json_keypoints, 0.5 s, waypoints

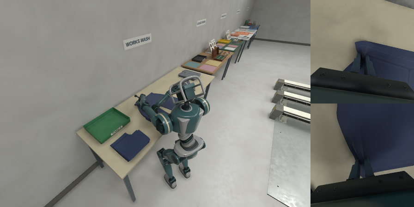R 346 118 14, 1 0 -100, 36 -93 0, 13. L 726 160 18, 46 19 -87, 36 -93 -1, 12. Base. Camera -554 628 1110, 68 -39 -62, -51 -86 -2
{"right": {"points": [345.6, 118.1, 134.4, 340.3, 133.8, 14.4, 352.2, 102.7, 14.4]}, "left": {"points": [670.7, 137.8, 121.5, 731.9, 145.3, 17.4, 720.4, 175.1, 17.6]}, "base": [0.0, 0.0, 0.000]}

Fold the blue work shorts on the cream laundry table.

{"right": {"points": [349.0, 111.2, 131.3, 344.3, 122.1, 11.2, 353.4, 98.3, 11.4]}, "left": {"points": [673.2, 130.1, 117.4, 734.0, 139.5, 13.5, 724.2, 164.9, 13.6]}, "base": [0.0, -0.1, 0.000]}
